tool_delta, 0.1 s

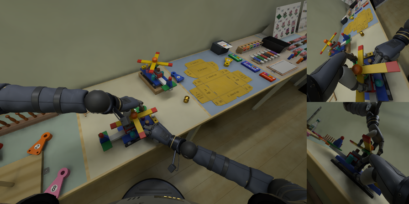R -42 594 271, -66 64 39, -56 -76 32, 9, tips 16 41 123, 24 64 126, 6 65 125, -10 41 62, -21 40 56. L -92 491 307, -1 100 0, -66 0 -75, 85, tips 17 4 124, 22 -97 125, 6 -97 126, -10 -40 66, -21 -39 60. Base. Head 0 52. Camera 623, 0 78 63, 100 0 0

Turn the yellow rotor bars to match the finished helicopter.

R499483518507500501491t500500499i500494499m500491499r500500500l500500500 L498498502499501527499t498500500i502501500m500500500r500500500l500500500 E500499
